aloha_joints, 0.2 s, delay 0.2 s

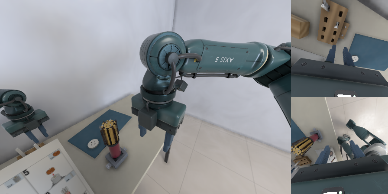R joints 117 29 -83 122 -59 94 141, 287 -63 304, 0 1 -100, -71 -70 -1, 64. L joints 111 63 -118 85 -80 82 -105, 485 418 151, 0 -1 -100, 83 -56 0, 24. Torso joints 316. Base. Head -9 29. Camera 119 -14 530, 86 -13 -49, -15 -99 0
[1.936, 1.104, -2.059, 1.492, -1.389, 1.428, -1.835, 0.22, 2.038, 0.512, -1.443, 2.133, -1.036, 1.635, 2.458, 0.58, 0.316, 0.000, 0.000, 0.000, -0.151, 0.514]

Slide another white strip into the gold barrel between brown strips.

[1.864, 1.102, -2.084, 1.294, -1.372, 1.369, -2.147, 0.22, 2.037, 0.512, -1.445, 2.135, -1.037, 1.633, 2.458, 0.58, 0.317, 0.000, 0.000, 0.000, -0.151, 0.514]
